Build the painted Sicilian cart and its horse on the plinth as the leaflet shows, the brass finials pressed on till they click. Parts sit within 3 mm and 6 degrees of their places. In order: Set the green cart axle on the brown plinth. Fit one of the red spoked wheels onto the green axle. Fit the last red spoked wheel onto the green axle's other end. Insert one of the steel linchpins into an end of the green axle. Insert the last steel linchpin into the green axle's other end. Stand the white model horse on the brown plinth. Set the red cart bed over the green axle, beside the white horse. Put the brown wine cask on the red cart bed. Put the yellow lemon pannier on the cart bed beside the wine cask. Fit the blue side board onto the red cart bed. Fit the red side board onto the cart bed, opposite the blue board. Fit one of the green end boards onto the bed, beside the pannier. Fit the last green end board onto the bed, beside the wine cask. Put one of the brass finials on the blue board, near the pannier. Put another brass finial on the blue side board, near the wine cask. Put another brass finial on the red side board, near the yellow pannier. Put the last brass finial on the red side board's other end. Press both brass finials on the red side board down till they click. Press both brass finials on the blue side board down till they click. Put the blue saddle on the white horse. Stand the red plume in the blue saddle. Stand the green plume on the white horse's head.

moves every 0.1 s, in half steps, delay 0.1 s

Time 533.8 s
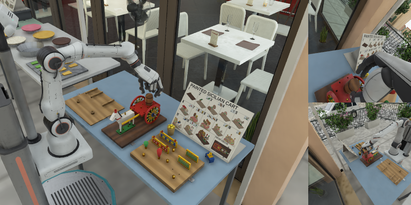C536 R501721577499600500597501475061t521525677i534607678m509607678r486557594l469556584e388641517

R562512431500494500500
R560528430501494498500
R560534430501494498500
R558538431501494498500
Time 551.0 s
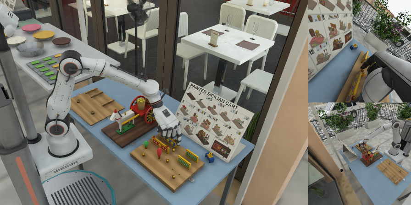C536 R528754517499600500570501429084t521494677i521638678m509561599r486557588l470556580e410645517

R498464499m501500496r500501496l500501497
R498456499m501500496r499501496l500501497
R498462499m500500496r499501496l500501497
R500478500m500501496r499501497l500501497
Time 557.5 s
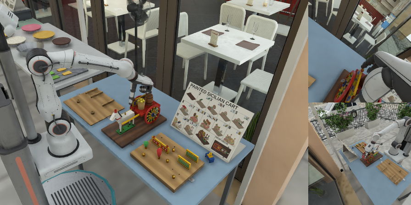C536 R486733581500600500571500571096t521486676i521646677m509563595r486559581l468558574e378640509

Rm500500507l501498507
Ri501500500m500501505r500500503l501499506
hold
Rr500500503
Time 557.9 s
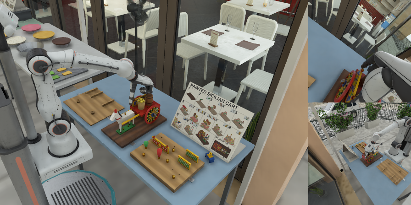C536 R486733581500600500571500571095t521487676i521646677m509562604r486557589l469555583e378640509

Rr500500503l501500501
Rr500500503
Rr500500503
hold
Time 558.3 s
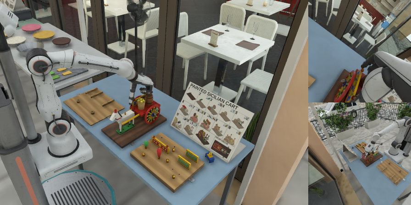C536 R486733581500600500571500571096t521487676i522646677m509562605r486557593l470555585e378640509

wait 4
R501496498
R501482498
R499462497i500499500
R499440496500504500500t501498500i500501500
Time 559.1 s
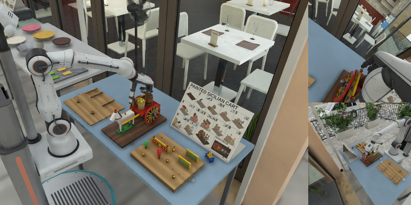C536 R487730581500600500571500571096t521487676i522646677m509562605r486557594l470555585e377640509

R504432489499510502500i500502500
R514452467499522502500t500499500
R522480444500532500500
R526498433500536500500
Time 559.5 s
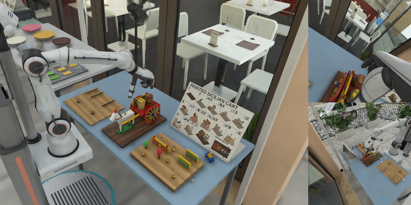C536 R489719576499600500579500561097t522485675i522646677m509562605r486557594l470555585e374640508

R527500429500538500500
R528502427498538499500
R528500427498538499500
R527502429497538501500
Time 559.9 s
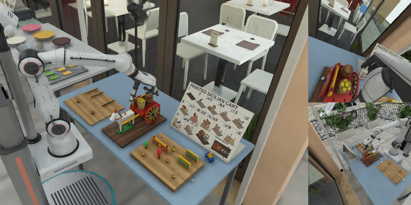C536 R495719561499600502593500537097t521485675i522646677m509562605r486557594l470555585e370641507

R526502431496538501500
R527502429496538499500
R526500431496538499500
R526500431496538501500
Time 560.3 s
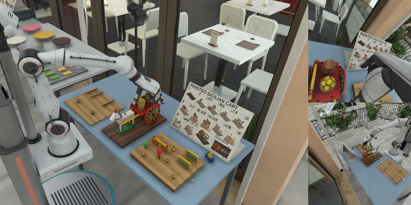C536 R500719546499600502600501509097t521485675i522646677m509562605r486557594l470555585e370641508

R528502431496538501500
R528502431496536499500
R526500431498536499500
R526500431498538499500
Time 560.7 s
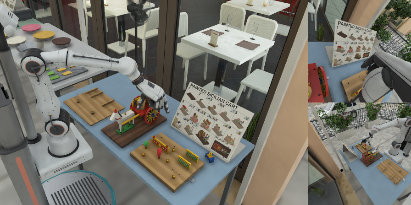C536 R506719531499600501598501481097t521485675i522646677m509562605r486557594l470555585e373641509

R527502429496538501500
R526504431496538501500
R526508431498538499500
R524526436498538499500
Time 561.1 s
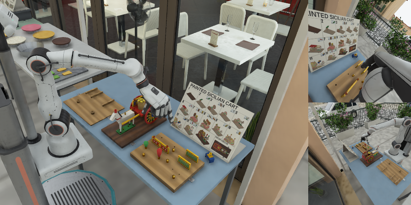C536 R512719516499600502589502454097t521485675i522646677m509562605r486557594l470555585e379640511

R522548442496538501500
R515578463496530501500
R506596483498520499500
R500594494498514499500
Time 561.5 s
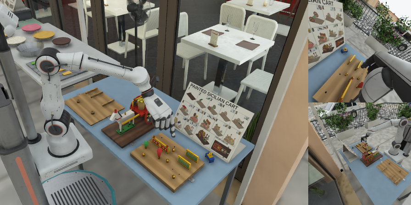C536 R517732506499600501574502433097t521485675i522646677m509562605r486557594l470555585e388640512

R498570499498510499500
R497540501
hold
R498498499498500499500
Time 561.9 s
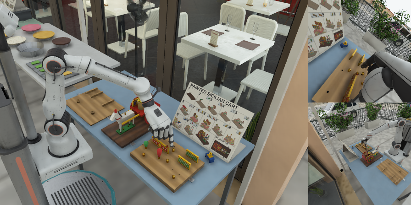C536 R517744505499600501570501429097t521485675i522646677m509562605r486557594l470555585e395641513

hold
hold
R500522500
R500544500
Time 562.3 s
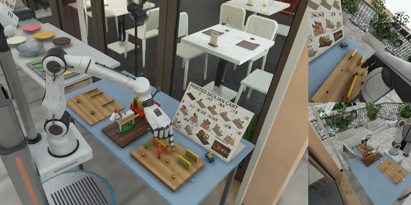C536 R517744505500600500570500429097t521485675i522646677m509562605r486557594l470555585e395641513

R498550499
R498536499
R500520500
hold
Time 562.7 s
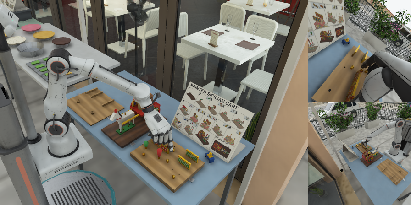C536 R517754505499600500570501429097t521485675i522646677m509562605r486557594l470555585e399642513

R498498499
Rt500505501i499497501
Rt500511501i499491501
Rt500506502i500496501
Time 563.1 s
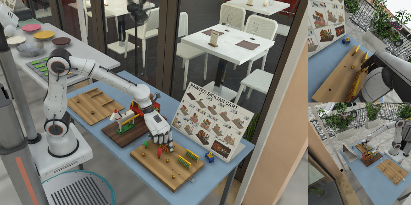C536 R517754505499600500570501429094t521487676i521643678m509562605r486557594l470555585e399642513

Rt500506502i500497501m500500499r500500498l500500499
Rt500513504i500493502m500499495r500500496l501500496
Rt500516503i500489502r500500496
Rt500514503i500488503m500500495r500500496l501501496
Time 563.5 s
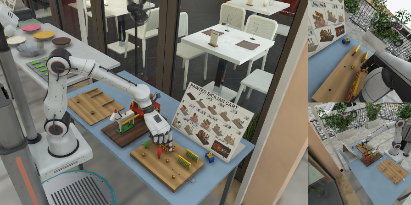C536 R517754505499600500570501429088t521491677i521640679m509561602r486557591l470555582e399642513

Rt500514503i500487503m500500495r500500496l501501496
R500496500t500513502r500501496
R500482500m500500496r500501496l500501497
R498466499m500500496r500501496l500501497
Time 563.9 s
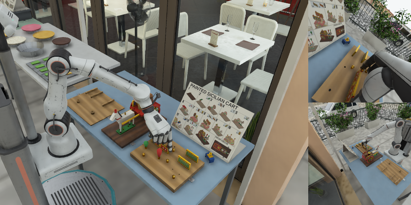C536 R517754505499600500570501429087t521491677i521639679m509561596r486558586l470557578e399642513

R498458499
R498462499t500515503m500501496r500501496l500501497
R500476500
hold
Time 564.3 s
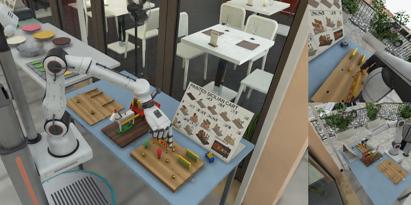C536 R517746505500600500570500429088t521490677i521638679m509562591r486559581l469558574e395641513

Rt501516503i501490502m500502498r499502499l500501499
hold
R498494499500498500500
R498472499500494500500
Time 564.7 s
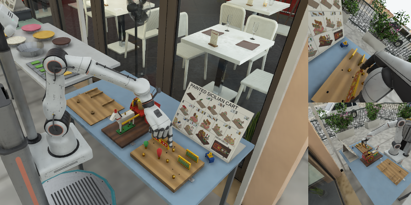C536 R517746505499600500570501429089t521490677i522638679m509564589r486560580l469559572e395641513

R500446500500488500500
R499418502500480500500
R498406506500474500500
R494416517500470500500
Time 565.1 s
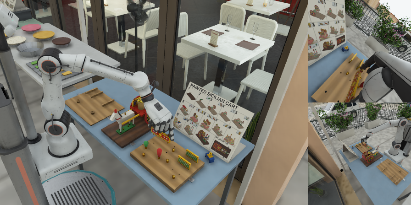C536 R517732505499600500578500438089t521490677i522638679m509564589r486560580l469559572e390641512

R491436531500466500500
R490456541501464498500
R488474547501464498500
R486490552502466501500
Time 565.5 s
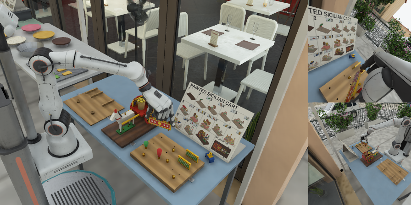C536 R515720512500600499592499460089t521490677i522638679m509564589r486560580l469559572e381640511

R487496557502464501500
R488498557502464501500
R487500557502466501500
R487502557503464499500
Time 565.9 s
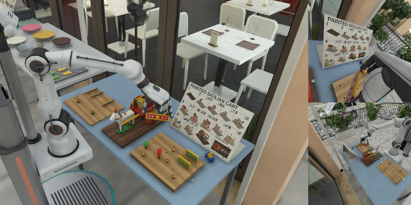C536 R513719525500600499599500486089t522490677i522638679m509564589r486560580l469559572e378640511

R485502556503464499500
R487500557504464501500
R486500559504464501500
R486502559502464501500
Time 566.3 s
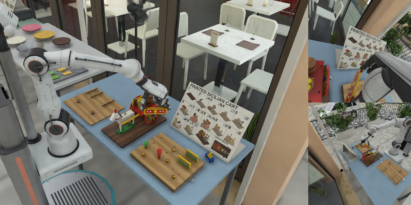C536 R510719537500600499599500513089t522490677i522638679m509564589r486560580l469559572e376640510

R486502559502466501500
R487500557504466501500
R487500557504464501500
R486500559504464501500
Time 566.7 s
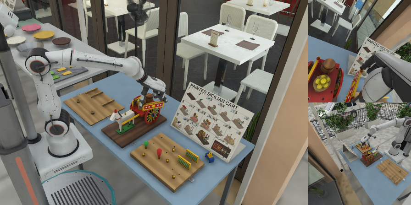C536 R507719550501600499592500540089t522490677i522637679m509564589r486560580l469559572e377640510

R487504557502466501500
R485510554502464501500
R487520550504466501500t502516503i499491502r500501499
R491538531504476501500
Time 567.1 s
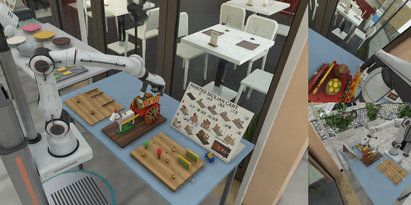C536 R504720562501600499578500563089t522490677i522637679m509564589r486560580l469559572e381640511

R495550513504486501500
R497538501
R498514499502498501500
R498500499t499515503i500489502
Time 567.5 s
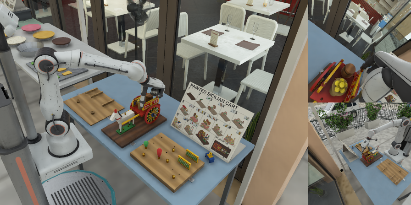C536 R503728565501600500571499570088t523491677i521639679m509564589r486561579l469559572e385640512

hold
hold
R496502499
R494504498499498497500t499513502i500487503
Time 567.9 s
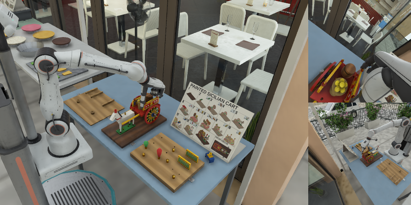C536 R503728565501600500571499570088t522493678i521640679m509564589r486561579l469559572e385640512

R497506497
R499508497
R500510500
R500510500
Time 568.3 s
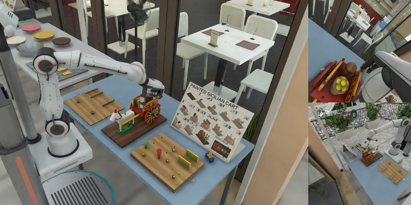C536 R503730565502600500570499571088t521492677i521639679m509564589r486561579l469559572e385640512

R498514499
R499516497
R501510498
hold
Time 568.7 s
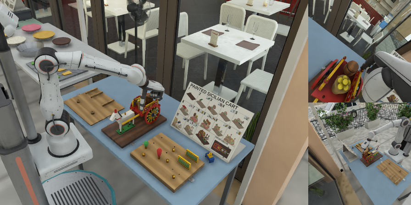C536 R503733565502600500570499571088t521491677i521639679m509564589r486561579l469559572e386640512

hold
Rt500511502i501491502
Rt500504501i500497501
Rt500499500i500501500
R498500499t500499500i500502500
Rt500499500i500502499
Rt500499500i500502500
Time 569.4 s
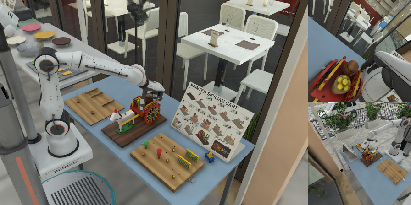C536 R503733565502600500570499571092t521489677i521640679m509564589r486561579l469559572e386640512

Rt500498500i500504499
hold
hold
Rt500499500i500501500m500498507r500498506l501498505
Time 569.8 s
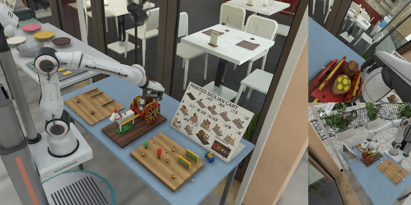C536 R503733565502600500570499571095t522487676i521644678m509564589r486561579l469559572e386640512

Rt500499500i500502499m500497510r500498505l500498504
Rt500499500i501503499m500497511r500497509l501497508
Rm500500509l500499505
Rr500499506l501500504
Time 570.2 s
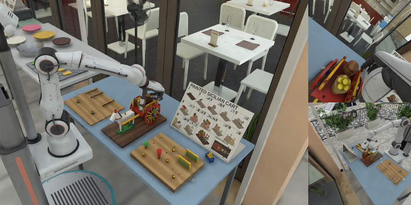C536 R503733565502600500570499571094t521486676i521642678m509561599r486558586l469557578e386640512

R500496500m500501504l501500502
R500480500r500500503l501500502
R501464496500502500500t500505501i500499500r500500503l501499503
R511452481500510500500t500511501i500493500
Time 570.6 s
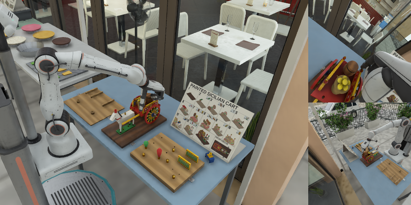C536 R503731565502600500570499571096t521486676i522643678m509562605r486557592l470556582e385640512

R524454462500520500500t500514501i500491500
R536470445500528500500t500512500i500492499
R544492435499534502500t499510499i499491499
R544504435499536502500t499500500i499500500
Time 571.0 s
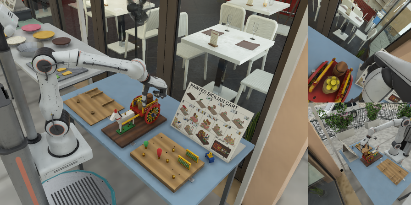C536 R508723558502600500579499561075t522501677i522633678m509562605r486557594l470555585e384640512

R544506435500538500500t500505500i500494500m500500499r500500498l500500499
R543506437501538498500t500503500i500497500m499500500r500500499l500500501
R543508439499538497500r500500501l500500501
R540512440498538499500i500499500r500500501l500500501
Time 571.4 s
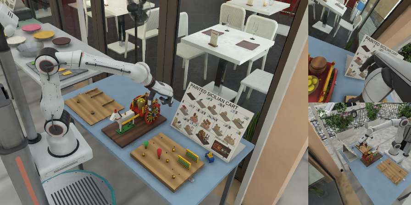C536 R518724544500600501593499536065t521507677i521626678m509562605r486557593l470555584e388640512

R539512442498536499500t500507500i500492500m500500498r500500498l500500498
R540512440498536499500t500502500i500498500m501500500r500500499l501500499
R540510440498538499500t500505500i500496500
R540512440498538499500t500498500i500502500r500500501
